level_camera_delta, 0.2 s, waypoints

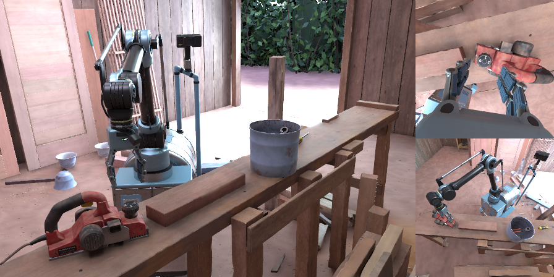R -254 450 1022, 0 100 0, -92 0 -39, 72. Camera 645, -1 31 95, 100 2 0

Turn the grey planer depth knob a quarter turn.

R501534500500499500495
